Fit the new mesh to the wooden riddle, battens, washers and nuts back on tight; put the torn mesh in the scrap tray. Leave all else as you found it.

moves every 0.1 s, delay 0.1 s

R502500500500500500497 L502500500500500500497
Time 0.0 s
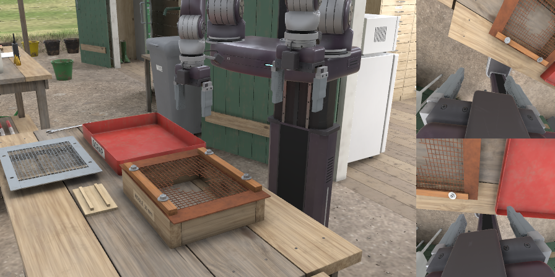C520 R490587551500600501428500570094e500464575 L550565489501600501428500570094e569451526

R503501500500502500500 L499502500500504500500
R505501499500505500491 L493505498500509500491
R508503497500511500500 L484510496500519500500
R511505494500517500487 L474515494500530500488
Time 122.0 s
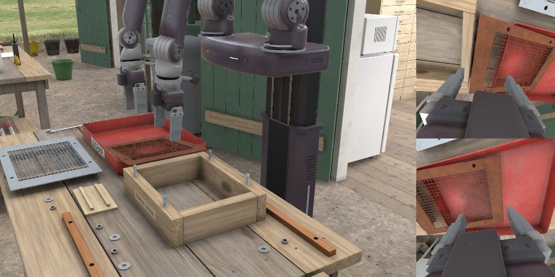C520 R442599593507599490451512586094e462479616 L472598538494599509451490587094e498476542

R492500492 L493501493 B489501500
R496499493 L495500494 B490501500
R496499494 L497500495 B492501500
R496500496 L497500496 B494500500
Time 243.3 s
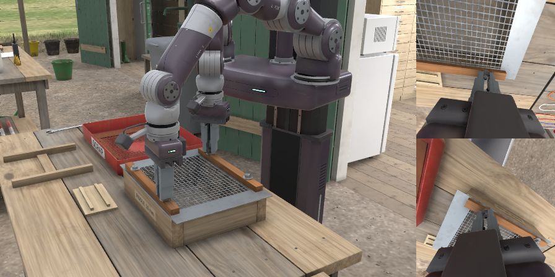C520 R502607526500600500595500469012e504486558 L478607461500600500544500410012e518503497

R501501502499559499500 L501501502499558499500
R501501502499561499500 L501501502499560499500
R501501502500562499500 L501501502499562499500
R501501502500562499500 L501501502500562500500
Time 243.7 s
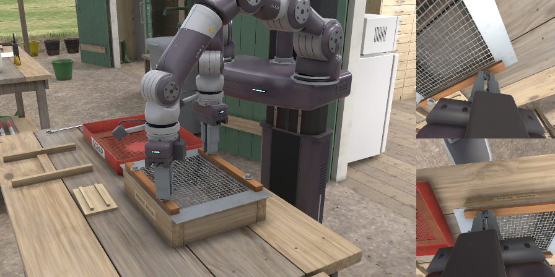C520 R502607526500600499538499407012e504486559 L478607461500600500460500408012e518503497

R501501501500561499500 L501501502500562500500
R501501501500561499500 L501501502499562499500
R501501501499562499500 L501501502499562499500
R501501501499561499500 L501501502499561499500
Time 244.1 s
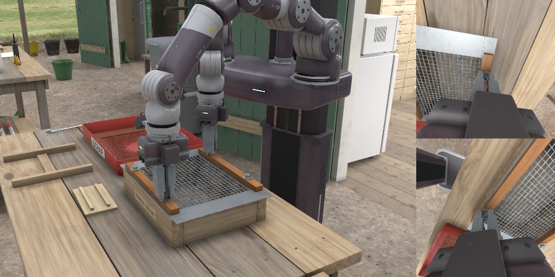C520 R502607526499600500462500408012e504486558 L478607461500600500407500464012e518503497

R501501501499561499500 L501501502500561499500
R501501501499561499500 L501501502499561499500
R501501501499562498500 L501501502499562499500
R500501501499562498500 L500501502499562499500
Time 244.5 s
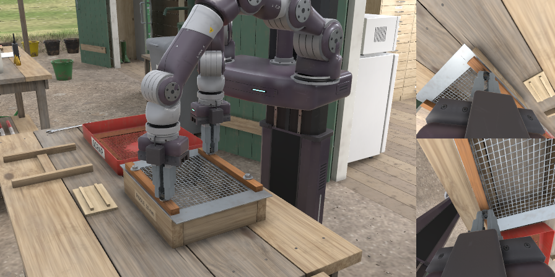C520 R502607526499600500402499481012e504486559 L478607461499600499418500558012e518503497

R500501501499562499500 L500501502500562499500
R500501501500562499500 L500501502499561499500
R500501501500561499500 L500501502499561499500
R500501501499562499500 L500501502499562499500
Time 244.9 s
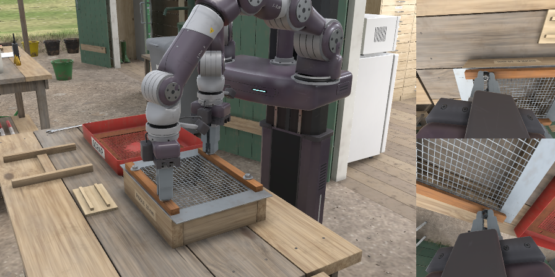C520 R502607526499600500417499555012e504486558 L478607461499600500482500598012e518504497

R500501501499562499500 L500501502499562500500
R500501501499561499500 L500501502499561500500
R500501501499561499500 L500501502499561499500
R500501501499562499500 L500501502499562499500
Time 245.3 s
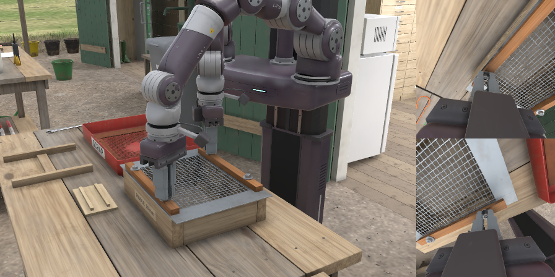C520 R502607526500600500490500599012e504487558 L478607461499600500565500576012e518504497

R500501501500562499500 L500501502499562500500
R500501502500562499500 L501501502499562500500
R500501502499562499500 L501501502499562499500
R500501502500558500500 L501501502499558499500
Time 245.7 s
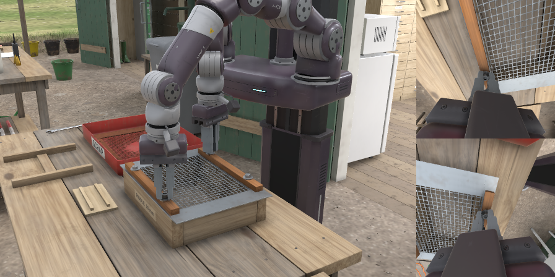C520 R502607526500600500571500571012e503487558 L478607461500600500600500498012e518504497

R500501502500537500500 L501501502500537500500
L501501502500514500500
R500501502500503500500
hold
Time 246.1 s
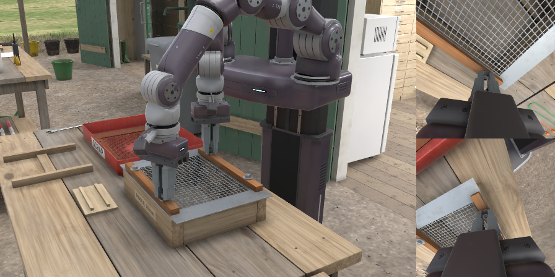C520 R502607526500600500597500523012e504487558 L478607461500600500584500446012e518504497

hold
R500500501
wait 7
R500500501500500500510 L501501502500500500510
R500500501500500500509 L501501502500500500509
hold
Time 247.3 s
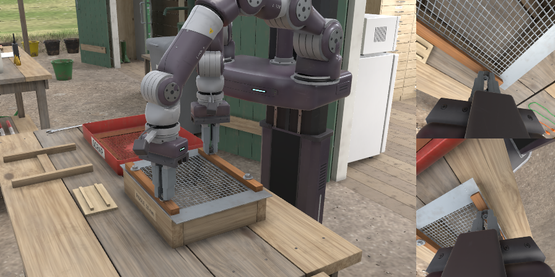C520 R502607526500600500597500523018e504487558 L478607461500600500584500446012e518504497

hold
hold
hold
hold
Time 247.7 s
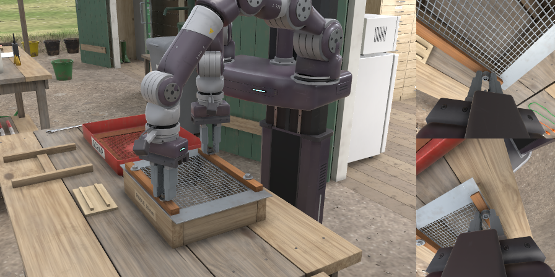C520 R502607526500600500597500523021e504487558 L478608461500600500584500446021e518504497

R500499502500485500500 L500498502500485500500
R500499503500461500500 L500496502500462500500
R500499503500445500500 L500497502500445500500
R500499502500441501500 L500498502501441500500
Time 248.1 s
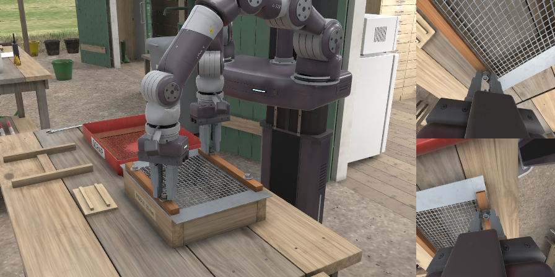C520 R502607526500600500577500564021e504486558 L478607461500600500599500489021e518504497

R500499501500440501500 L500499502501440501500
R500500501500440500500 L501499501500440500500
R500500502500441500500 L501499501500440500500
R500500502500440500500 L500499502500440500500
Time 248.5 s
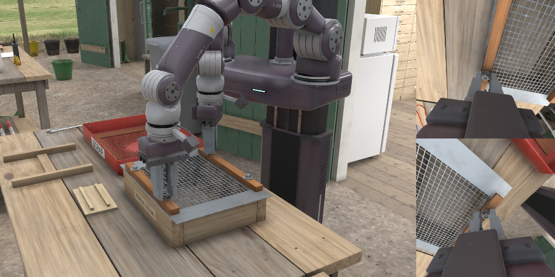C520 R502607526500600500511500599021e504486558 L478607461500600500579500561021e518504497

R500499502500440501500 L500499502500440500500
R500499501500440501500 L500500502501441501500
R500500501500440500500 L500500502501440501500
R500500502500440500500 L501499501500440500500
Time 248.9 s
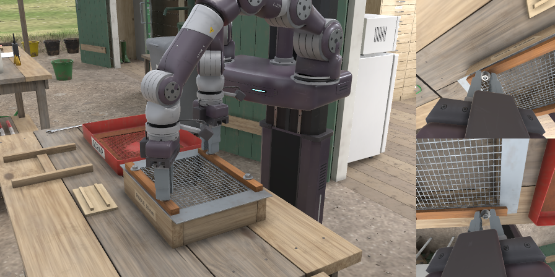C520 R502607526500600500424500565021e504486558 L478607461499600500494500600021e518504497

R500500502500440501500 L500499501500439500500
R500500502500440501500 L500499502500440500500
R500500501500440501500 L500500502501440501500
R500499501500440501500 L501500502501440501500
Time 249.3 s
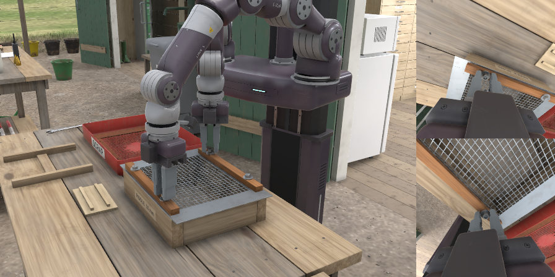C520 R502607526500600500401500483021e504486558 L478607461500600500420500559021e518504498

R500499502500440501500 L501499501500440501500
R500500502500439500500 L500499502500440500500
R500500502500440500500 L500499502501440500500
R500500501500440501500 L500499502501439500500
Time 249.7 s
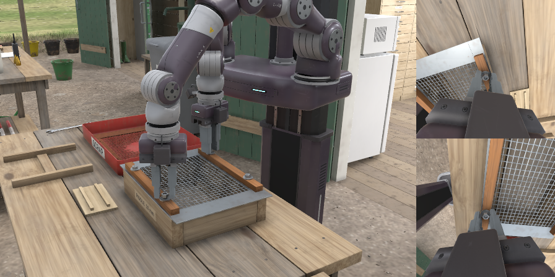C520 R502607526500600500441500419021e504486558 L478607461500600500401500487021e518504498

R500500501500440501500 L501499501500440501500
R501500502500440501500 L501499502500440501500
R500499502500440501500 L501499502500440500500
R500499502500441500479 L500500502500441500479
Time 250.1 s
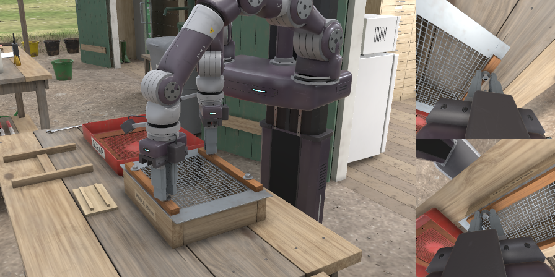C520 R502607526500600500534500406021e504486558 L478607461500600500456500410021e518504498

R500500502500456500500 L500500502500456500500
R500500501499479500500 L500499502500479500500
L500499502500494500500
hold
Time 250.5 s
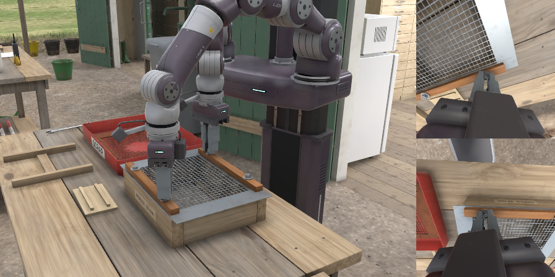C520 R502607526500600500568500427012e504486558 L478607461501600500495500400012e518504498

R500500501500515500500 L500499502500516500500
R500500501500538500500 L500499502500539500500
R500500501500554499500 L500499502500554500500
R500500501499560499500 L500499502499559500500
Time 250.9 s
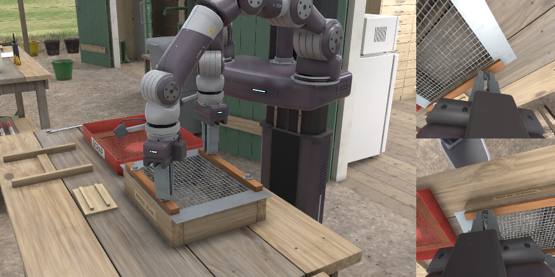C520 R502607526500600500539500408012e504486558 L478607461500600500460500408012e518504498

R500500501499561500500 L500499502499560500500
R500500501500561500500 L500500502500560500500
R500500501500560499500 L500500502500560499500
R500500501499560499500 L501500502499561499500
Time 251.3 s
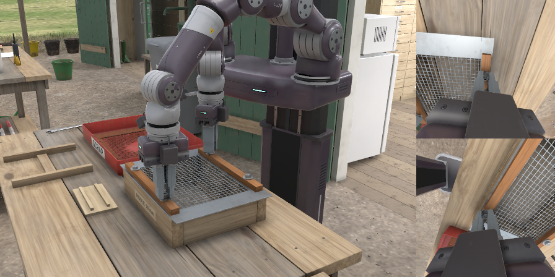C520 R502607526499600500445500417012e504486558 L478607461500600500402500482012e518504498

R500500501499560499500 L501500502499560499500
R500500501500560499500 L501500502500560499500
R500500501500561499500 L501500502500560499500
R500500501499561499500 L501500502499561499500
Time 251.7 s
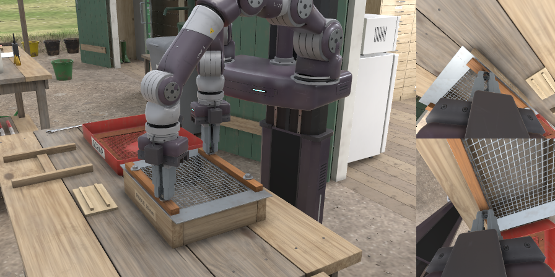C520 R502607526500600500402500478012e504486558 L478607461499600500416500555012e518504498

R500500501499560499500 L501500502499560499500
R500500501500560499500 L501500502499560499500
R500500501500559499500 L501500502499560499500
R500500501499560499500 L501500502499560499500
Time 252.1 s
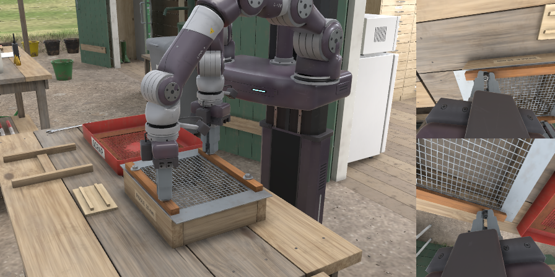C520 R502607526500600501427499569012e504486558 L477607461499600500499500600012e518504498

R500500501499560500500 L501500502499560499500
R500500501499560500500 L501500502499560500500
R500500501499560499500 L501500502499560500500
R500500501499560499500 L501500502499560499500
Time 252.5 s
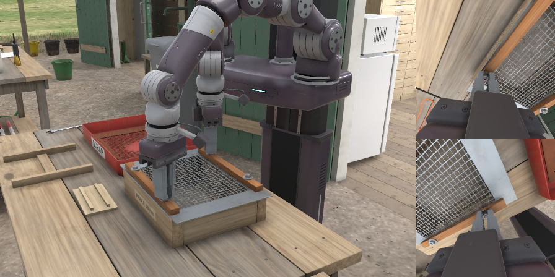C520 R502607526500600500506500600012e504486558 L478607461499600501576500565012e518505498

R500500501499560499500 L501500501499560499500
R500500501500560500500 L501500501499560500500
R500500501500560500500 L501500501499559500500
R500500501499560500500 L501500501499560500500
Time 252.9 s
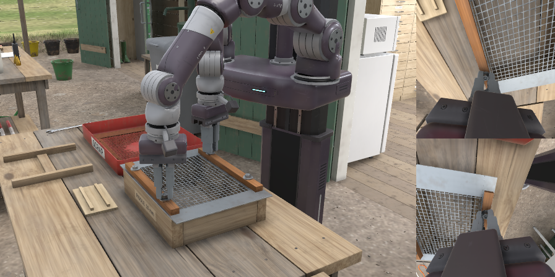C520 R502607526500600501581500559012e504486558 L478607461500600501599500483012e518505498

R500500501499545500500 L501500501499545500500
R500500501499522500500 L500500501499522500500
hold
hold
